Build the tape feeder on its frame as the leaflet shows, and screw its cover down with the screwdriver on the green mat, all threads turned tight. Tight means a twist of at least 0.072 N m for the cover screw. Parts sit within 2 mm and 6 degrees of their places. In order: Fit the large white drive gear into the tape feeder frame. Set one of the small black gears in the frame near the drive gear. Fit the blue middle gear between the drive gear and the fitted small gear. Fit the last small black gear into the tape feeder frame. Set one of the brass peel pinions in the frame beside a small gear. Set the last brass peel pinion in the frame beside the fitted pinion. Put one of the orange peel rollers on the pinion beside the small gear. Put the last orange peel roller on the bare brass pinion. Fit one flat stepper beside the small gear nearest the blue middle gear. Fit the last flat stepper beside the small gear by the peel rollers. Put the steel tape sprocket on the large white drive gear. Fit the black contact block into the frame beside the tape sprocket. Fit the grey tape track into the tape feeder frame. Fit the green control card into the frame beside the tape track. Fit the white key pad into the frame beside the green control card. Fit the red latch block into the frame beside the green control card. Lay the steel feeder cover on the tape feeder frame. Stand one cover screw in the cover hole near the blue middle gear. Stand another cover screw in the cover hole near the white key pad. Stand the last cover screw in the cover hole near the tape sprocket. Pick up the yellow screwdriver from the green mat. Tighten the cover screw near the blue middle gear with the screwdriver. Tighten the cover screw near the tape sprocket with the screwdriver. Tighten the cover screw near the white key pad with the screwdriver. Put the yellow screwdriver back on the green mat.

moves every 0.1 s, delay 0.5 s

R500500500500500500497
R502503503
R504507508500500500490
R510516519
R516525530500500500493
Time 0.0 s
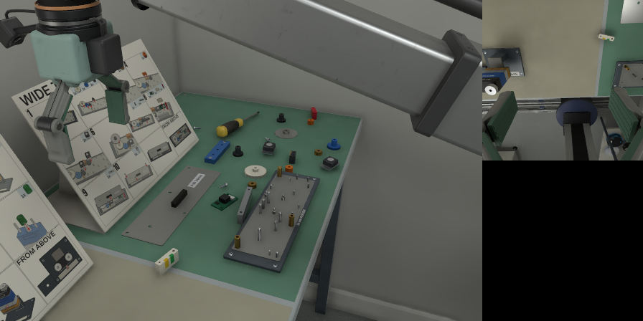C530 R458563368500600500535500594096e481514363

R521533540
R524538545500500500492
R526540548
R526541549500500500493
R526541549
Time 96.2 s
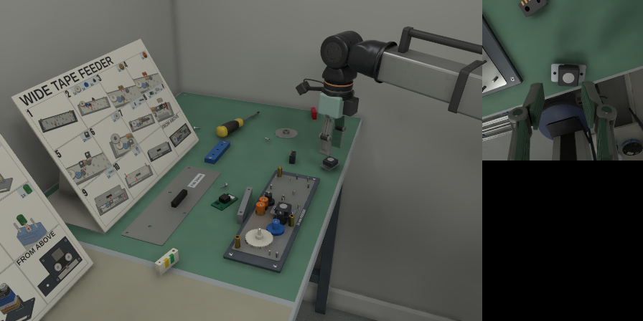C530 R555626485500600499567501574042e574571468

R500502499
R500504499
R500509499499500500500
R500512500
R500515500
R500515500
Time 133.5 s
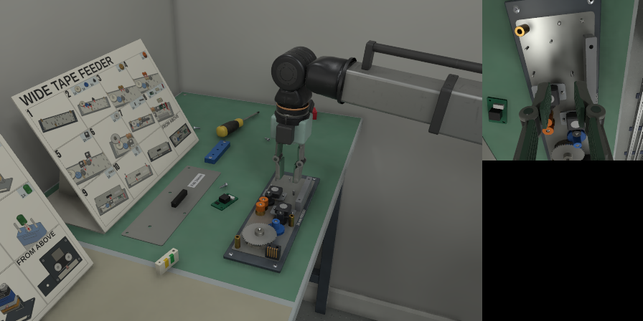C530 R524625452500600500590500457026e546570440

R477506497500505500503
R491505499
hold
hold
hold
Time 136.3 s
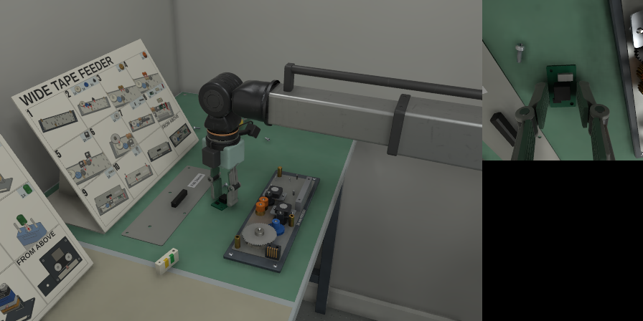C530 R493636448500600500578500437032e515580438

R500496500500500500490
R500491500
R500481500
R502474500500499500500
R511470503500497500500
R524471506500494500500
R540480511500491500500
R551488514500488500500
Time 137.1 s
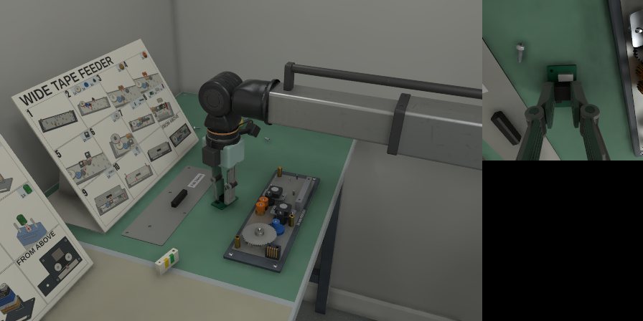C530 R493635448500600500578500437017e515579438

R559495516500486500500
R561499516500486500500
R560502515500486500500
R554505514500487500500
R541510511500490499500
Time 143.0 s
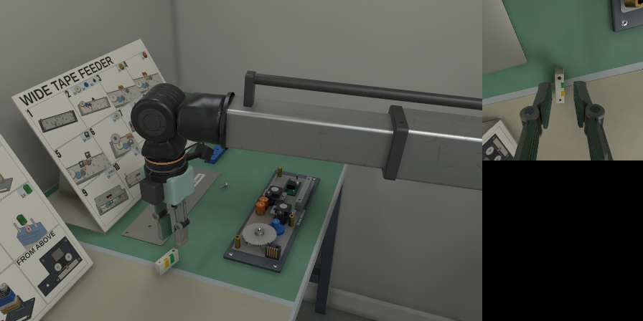C530 R471625401500600500583500444025e497570397

R500502500
R500504500
R500509500
R500512501500500499500
R500515501
R500516501
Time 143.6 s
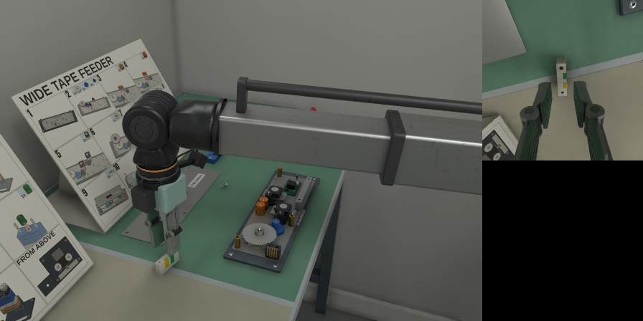C530 R469627399499600500583501444025e494571394

R500516500
R500514500
R500511500
R500508500
hold
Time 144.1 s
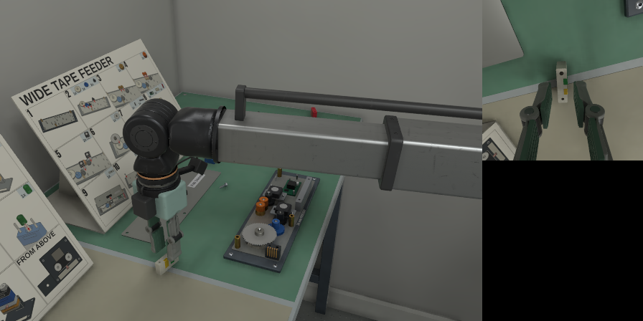C530 R469631399500600500583500444025e494574395

hold
hold
R500500500500500500483
hold
hold
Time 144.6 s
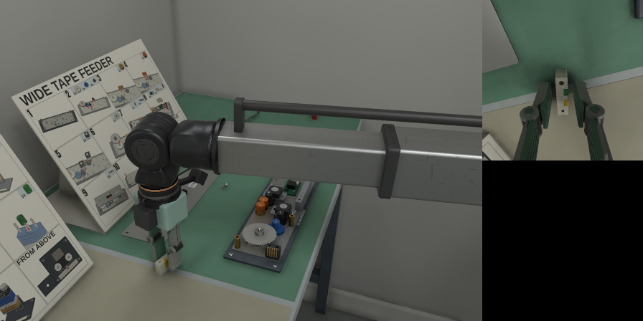C530 R469636399500600500583500444025e494579395

hold
hold
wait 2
R500500500500500500495
hold
hold
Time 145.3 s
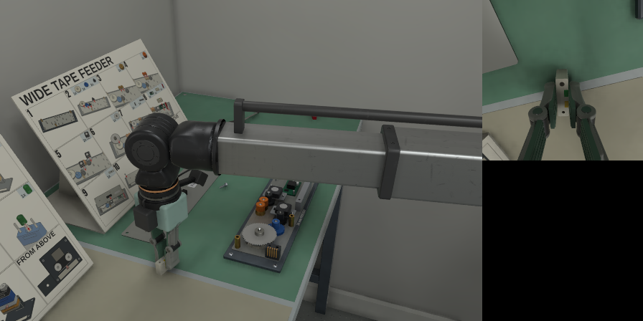C530 R469636399500600500583500444012e494579395

R500496500
R500490500
R500479500
R500471500500499500500
R503468504500493500500
R507471509500486500500
R511479513500480500500
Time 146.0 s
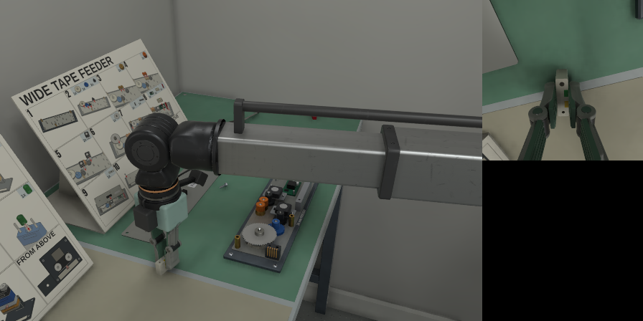C530 R469636399500600500583500444011e494579395

R513486515500477500500
R513493516500476500500
R513497517500475500500
R513499517500475500500
R513499516500475500500
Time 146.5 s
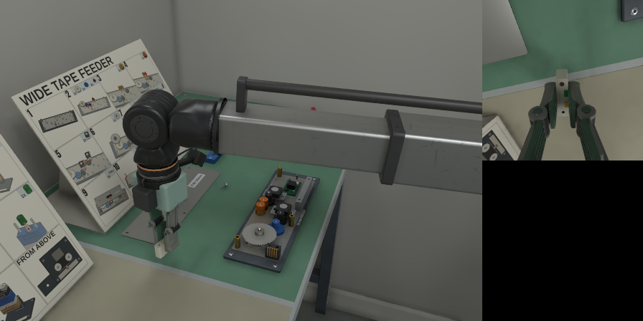C530 R470626400500600500586500449011e494570396

R513500516500475500500
R513500516500475500500
R513500516500474500500
R513500516500474500500
R513500516500475500500
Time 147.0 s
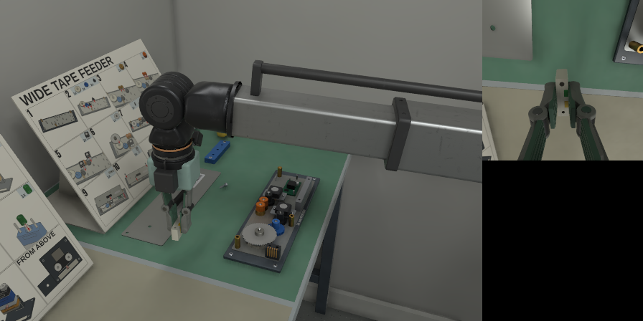C530 R476622407500600500599500484011e501567402

R513500517500475500500
R513500517500475500500
R513500516500475500500
R514500516500475500500
R514500516501475500500
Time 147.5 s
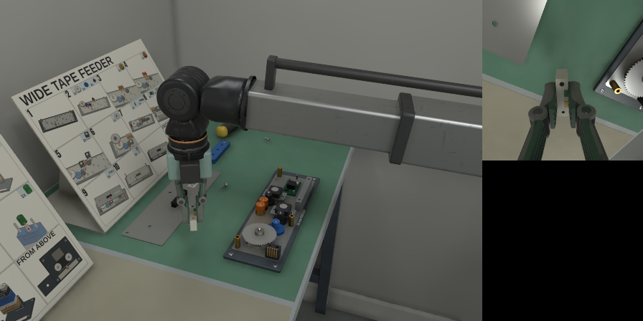C530 R480622413500600500599500517011e505567407

R514500517501474500500
R513500516500474500500
R513500516500475500500
R513500516500475500500
R513500517500475500500
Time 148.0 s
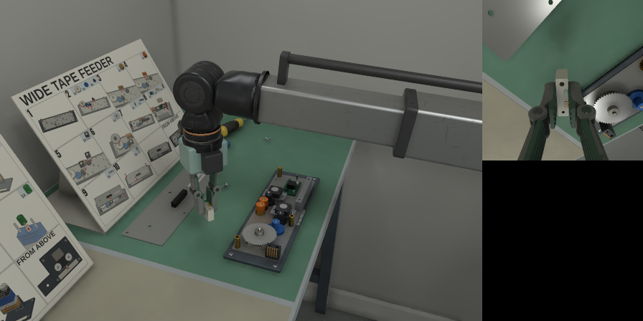C530 R486622420500600500587500550011e510567413

R513500516500475500500
R513500516500475500500
R513500516500475500500
R513500517501474500500
R513500517501474500500
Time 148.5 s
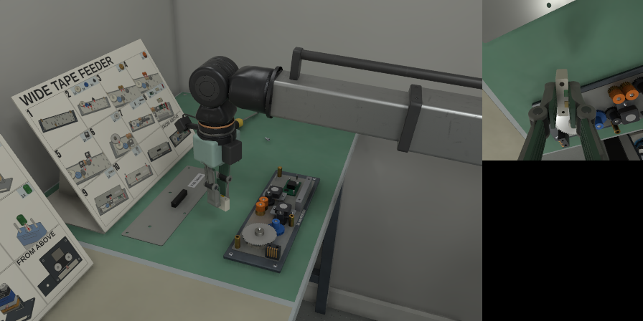C530 R491622427500600500563500577011e515567419

R513500516501474500500
R513500516500475500500
R513500516500475500500
R513500516500475500500
R513500516500475500500
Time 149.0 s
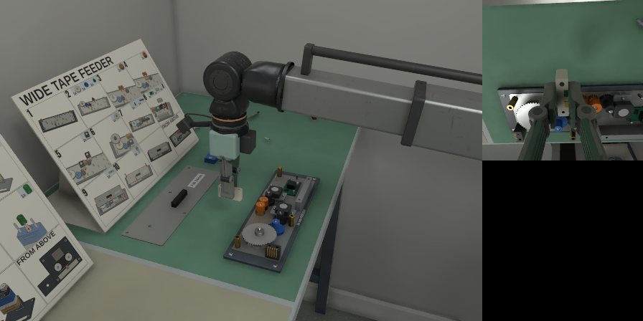C530 R497622434500600500528500596011e521567426

R514500517500475500500
R514500517500475500500
R513500516500475500500
R513500516500475500500
R513500516500474500500
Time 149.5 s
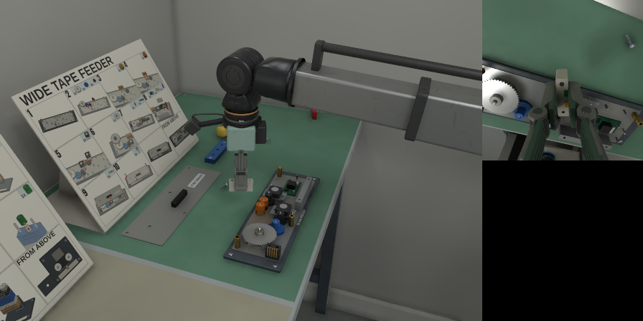C530 R502622440499600500496500600011e525567430

R513500516500474500500
R513500516501474500500
R513500517501475500500
R513500517500475500500
R513500516500475500500
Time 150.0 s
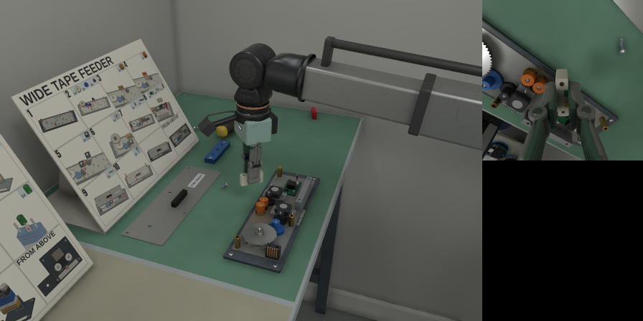C530 R508622447499600500458500591011e531567437

R513501516500475500500
R514502516500475500500
R513505516500475500500
R511510514500478500500
R509513511500483500500
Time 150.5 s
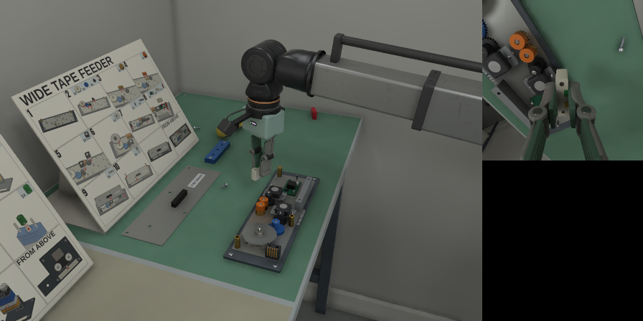C530 R513622454499600500431500572011e535567442

R506513507500490500500
R503510503
hold
hold
hold
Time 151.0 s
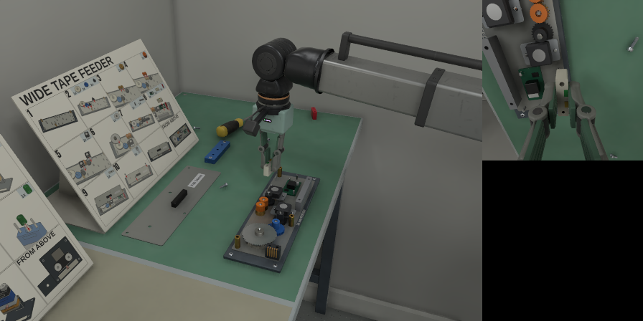C530 R518624460499600499409500542011e540569448

hold
R500501500
R501502500501499500500
R501504500
R501505500
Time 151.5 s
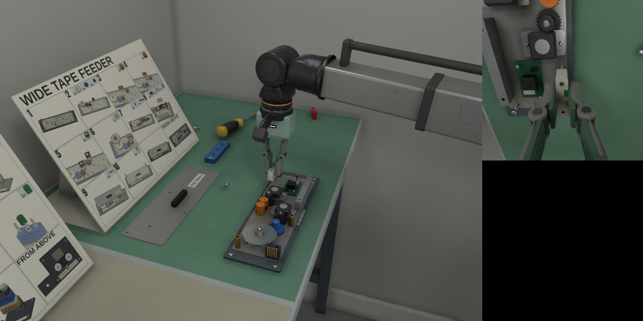C530 R519627462499600499407500536011e541572449

R500506500
R500507500
R500507500
R500507500
R500507500
R500507500
R500508500
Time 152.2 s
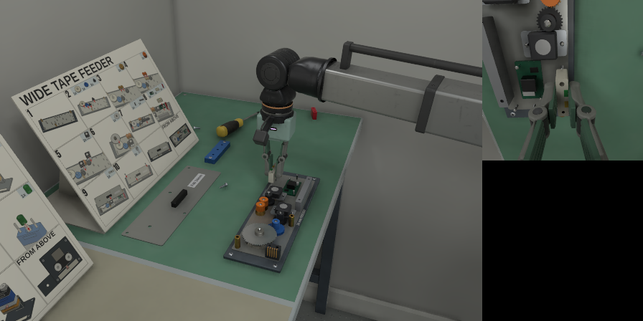C530 R520629462500600500406500535011e541573449

R500507500
R500505500
hold
hold
hold
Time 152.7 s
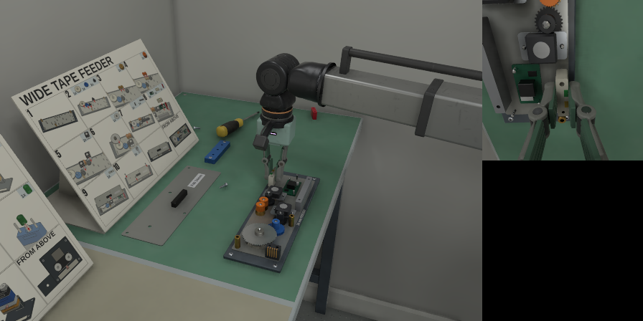C530 R520632462499600500406499535011e541575449

R500500500500500499510
R500500500500500499509
hold
hold
hold
R500496500
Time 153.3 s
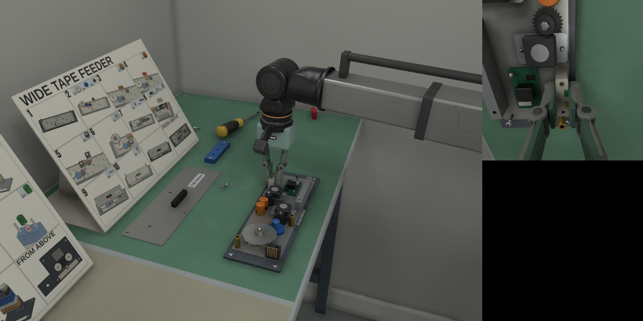C530 R520634462500600500406500535011e541577449

R500491501500501500500
R501482504500503501500
R503476509500507501500
R506478516499513501500
R509485523499519501500
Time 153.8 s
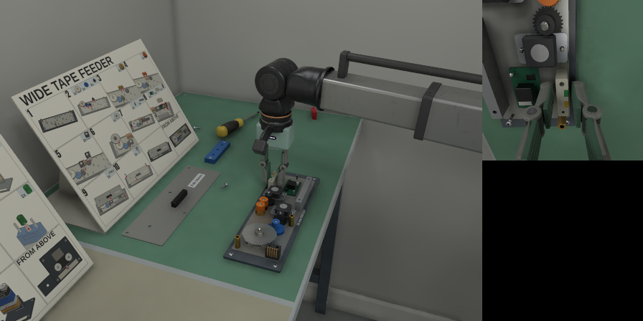C530 R520633462500600500406500535021e541577449

R510493528499523501500
R511497531499525502500
R511499531499525502500
R511500531499525502500
R511500531499524502500
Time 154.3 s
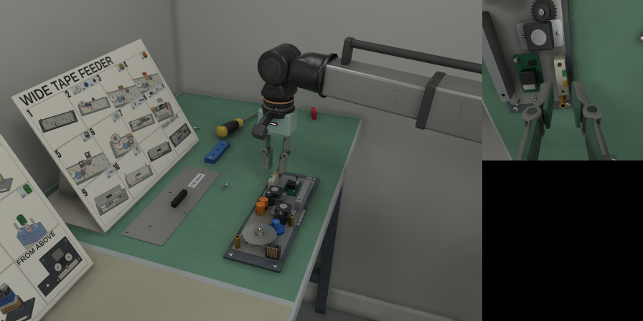C530 R521626465499600500410500544021e542571451

R511500531499524502500
R511500531500525502500
R512500531500525502500
R512500531500525502500
R512500531500524502503
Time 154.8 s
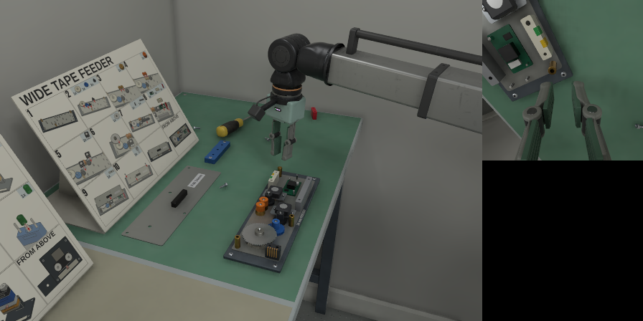C530 R526625479496600499433498574021e548570464

R511500531500524502500
R511500530500525502500
R511500531501525502500
R511500531501525501500
R511500531501524501500
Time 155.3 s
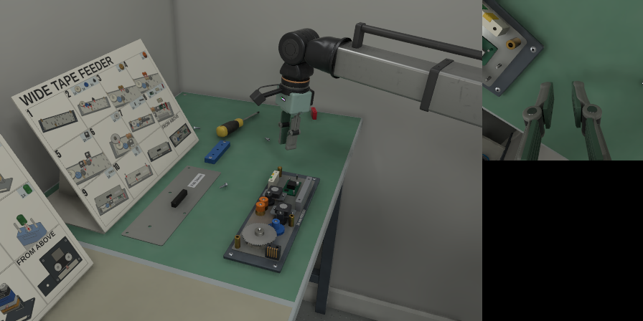C530 R530625490493600500459497591021e552570473

R511500531501524502500
R511500531501524502500
R512500531501525502500
R512500531501525502500
R511500531502525502500
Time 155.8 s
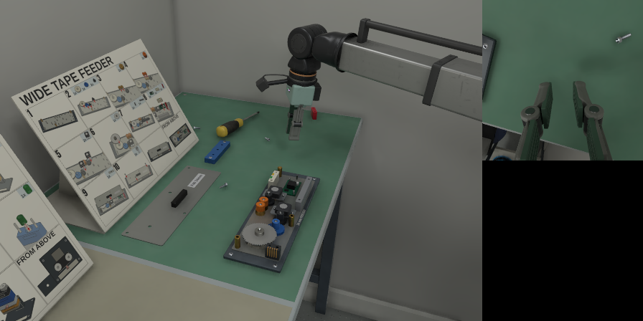C530 R534625503491600503494496600024e557570483

R511500531502525501500
R512500531502525501500
R512500531502524501500
R512500531502524501500
R512500532502524501500
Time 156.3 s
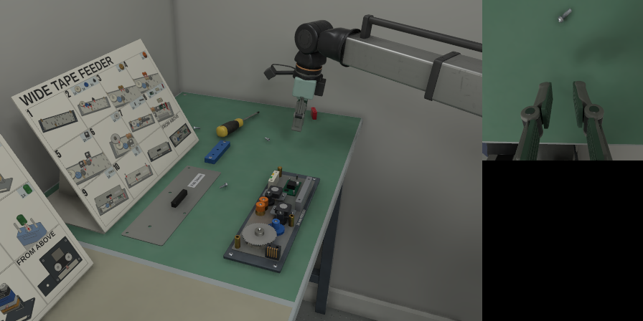C530 R539625517490599508532495595024e562570494

R511500531502525501500
R511500531502525501500
R512500531502525501500
R512500531502524500500
R512500531502524500503
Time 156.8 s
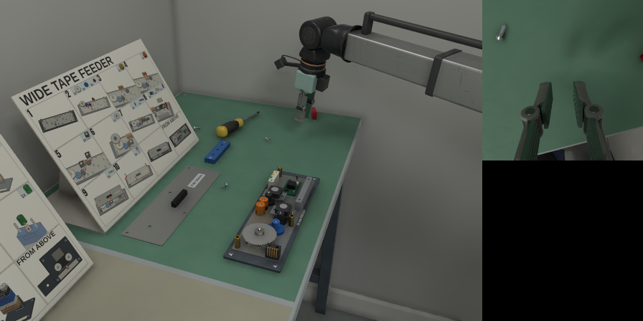C530 R544625528492599513560494580024e564570501

R511500531502524500500
R512500531502525500500
R512500531502525500500
R512500531502525500500
R511501530502524500500
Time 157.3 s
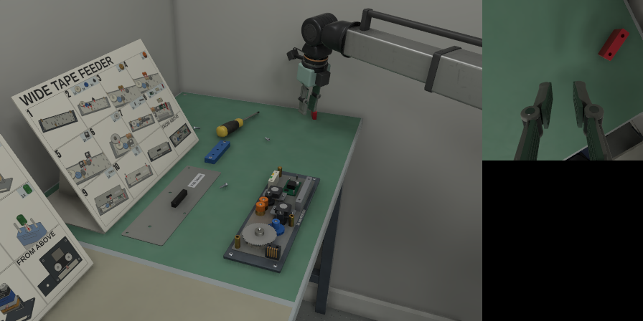C530 R549625542497598518585493551024e566570513

R511502528502522499500
R508504521502516499500
R505506513501510499500
hold
hold
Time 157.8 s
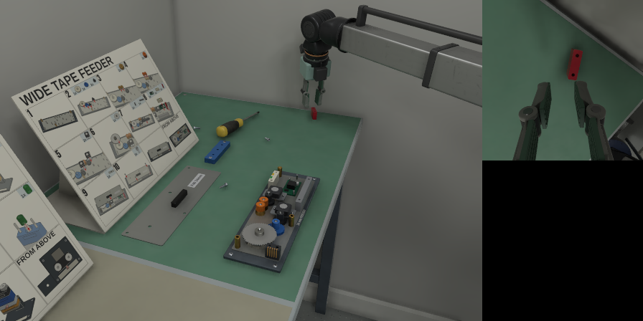C530 R553625554503598520597492522027e566570521

R500502500
hold
hold
R500500500
R500501500
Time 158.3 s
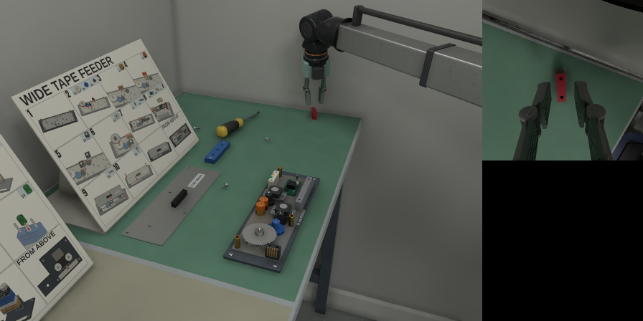C530 R556627561508597521600491503027e566572529

R500503500
R500508500
R500513500500500501500
R500516500
R501517500
R500515500
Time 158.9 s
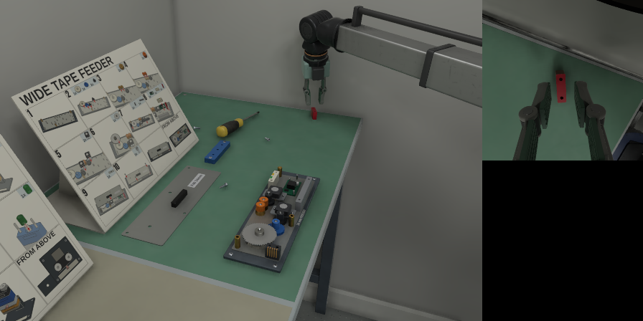C530 R556627561508597521600491503027e566572529

R500512500
R500508500
hold
hold
R500500500500500500482
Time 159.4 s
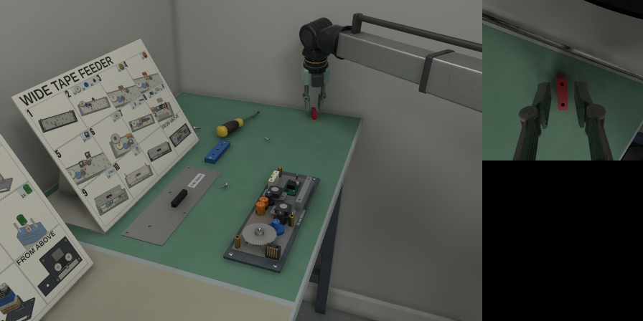C530 R556633561507598521600492503027e566577529

hold
hold
hold
hold
R500501500500500500495
hold
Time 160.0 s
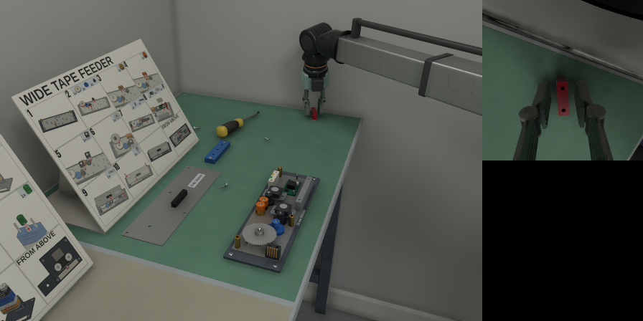C530 R556635561507598521600492503027e566580529

hold
hold
hold
R500501500
hold
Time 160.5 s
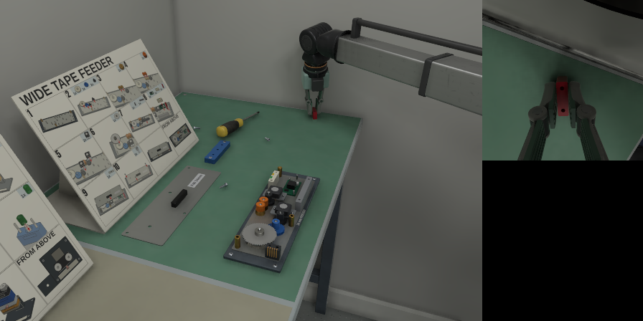C530 R556635561507598521600492503012e566580529

hold
R500497500
R500492500
R500481500
R500472498
R498468488500496500500
R495470475500491500500
R491479458500485501500
R488488446500481501500
R486495438500478502500
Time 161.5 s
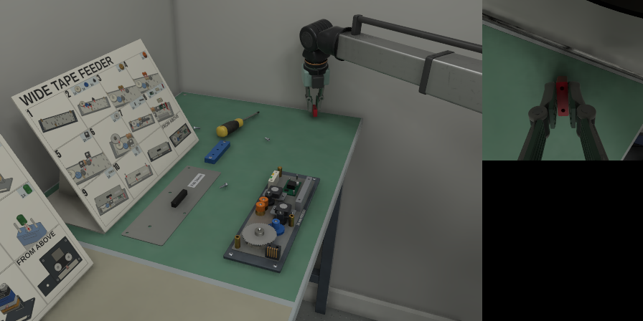C530 R556632561507598521600492503011e566578528

R485499435500476502500
R486500435499476502500
R486500435499476502500
R486500434499476502500
R485500434499476502500
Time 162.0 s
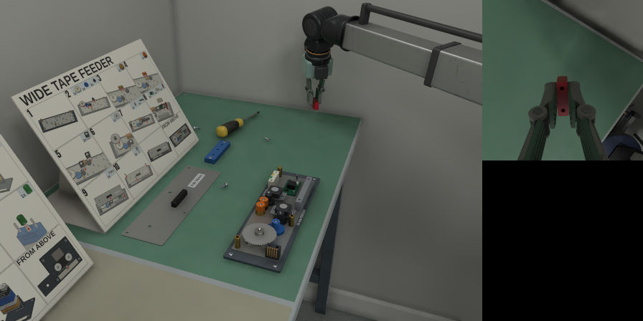C530 R552622544502598522597493523011e567568512

R486500434499476501500
R485500434499477501500
R486500434498477501500
R486500434498476501500
R486500434498476501500
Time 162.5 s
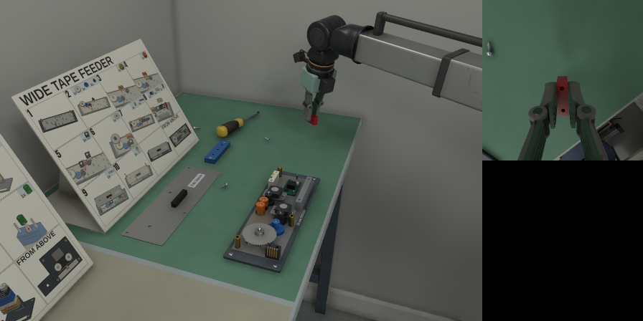C530 R547622520493598521585495552011e568568492

R486501434498476501500
R486502436498477501500
R487504441498479501500
R491509456499484501500
R494513471499489501500
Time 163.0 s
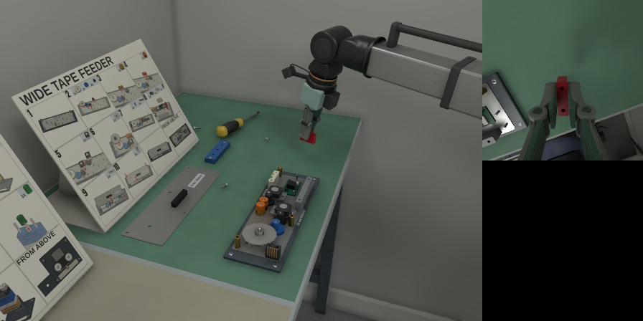C530 R541622493486598515564497577011e568568470

R497513486
R498510494
hold
hold
hold
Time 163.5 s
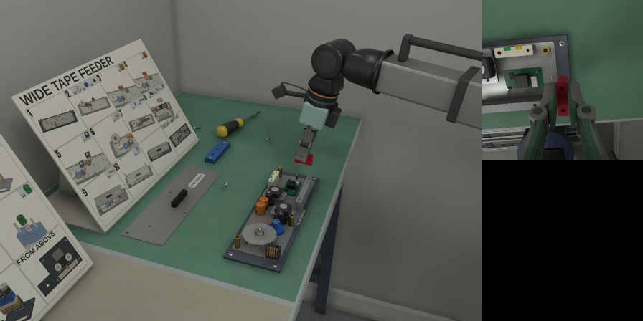C530 R536624469481598509539499592011e567569451

hold
R501501500
R501502500
R501504499500500499500
R500505500
R500506500
R500506500
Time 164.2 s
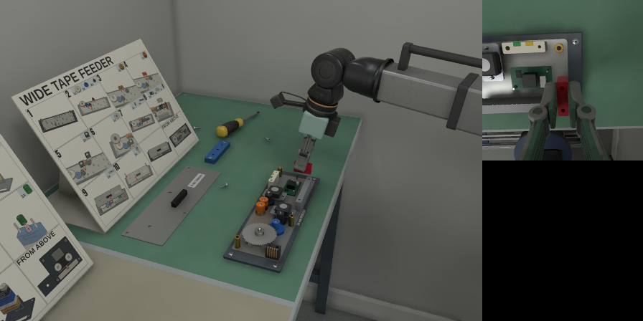C530 R536627467480598507536500593011e567573448

R500506500
R500506500
R500506500
R500506500
R500506500
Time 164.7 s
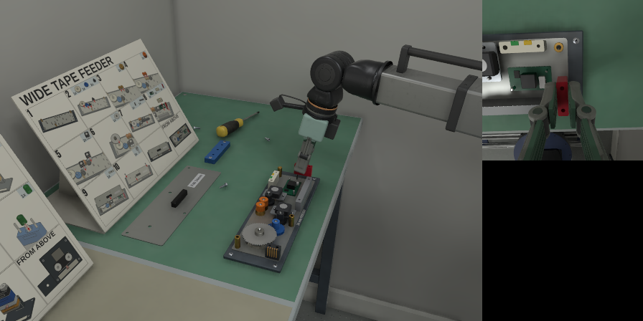C530 R536629467481598507536500593011e567574448

R500506500
R500505500
hold
hold
hold
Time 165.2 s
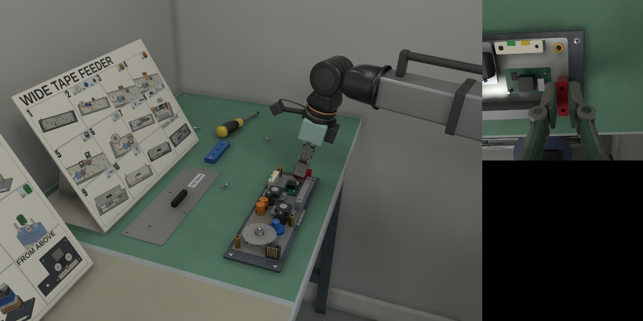C530 R536631467481598507536500593011e567576448

R500501500500500500510
R500501500500500500509
hold
hold
R500497500
R500493500
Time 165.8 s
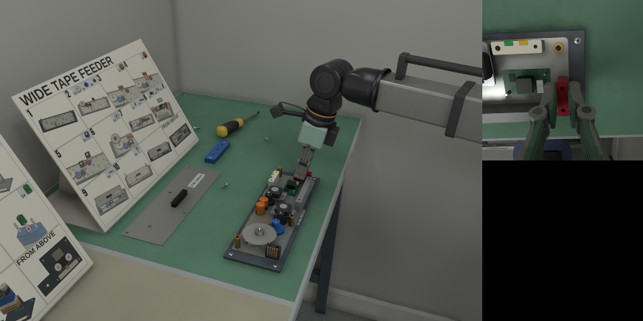C530 R536633467481598507536500593011e567577448

R498486499500501500500
R493479498500505500500
R485478496499510499500
R476484494499516498500
R469492493498521497500
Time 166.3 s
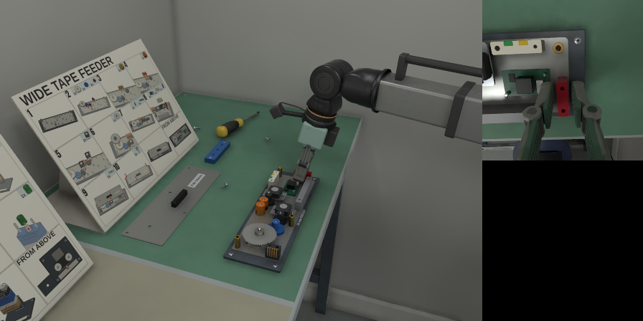C530 R536633467481598507536500593021e567577448

R465497491498523497500
R464499491498524497500
R464500490498524498500
R464500490498524498500
R464500490498524498500
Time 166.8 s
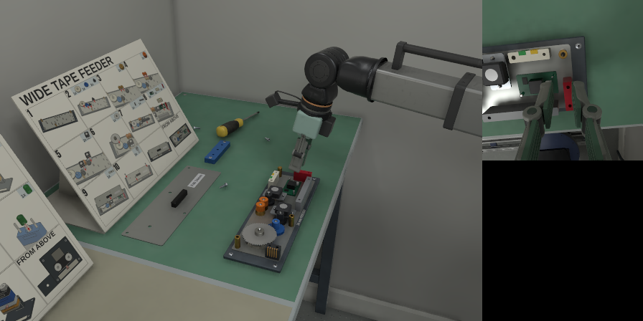C530 R532626466482598509544500590021e563571447

R464500491498524498500
R464500491497524498500
R464500491497524499503
R464500490497524499500
R464500490497524499500
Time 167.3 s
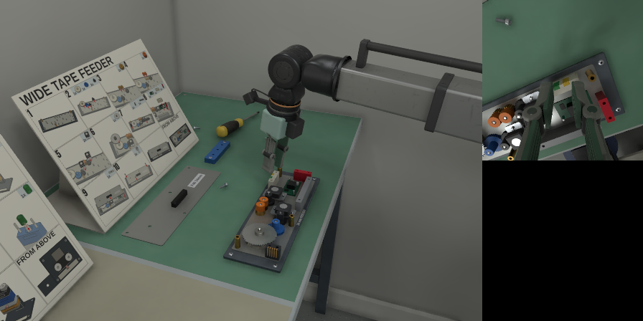C530 R518625462490599510571500570021e545570443

R464500490497524499500
R464500490497524499500
R464500490497524500500
R464500490497524500500
R464500491497524500500
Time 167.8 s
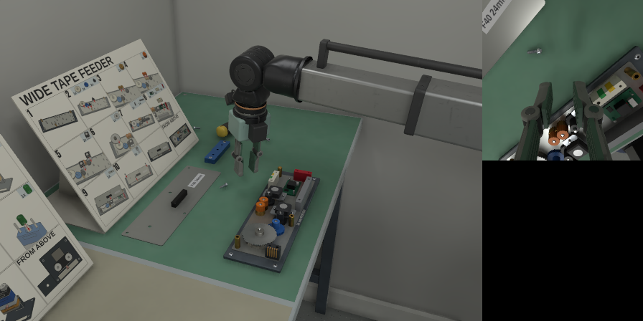C530 R503625458496599509591500542024e528570441

R464500490496524500500
R464500490497524500500
R465500491497523501500
R465501491497523501500
R471503492497519501500
